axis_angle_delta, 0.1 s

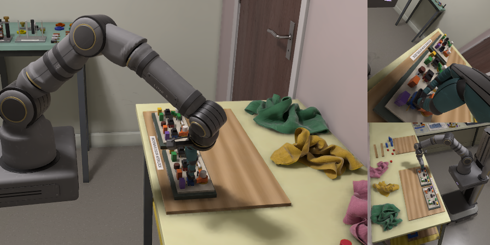R 449 -150 66, 0 0 -100, 11 99 0, 3, tips 13 29 104, 13 50 105, 5 38 53. Base. Camera 169 -1134 676, 23 88 -43, 97 -23 4

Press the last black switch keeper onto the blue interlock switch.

position: 0.0 0.0 -0.1; gripper: 0.0; thumb: 0.2 1.0 -0.3; index: 0.1 -0.8 -0.3; middle: 0.0 0.0 0.0
base: 0.0 0.0 0.0
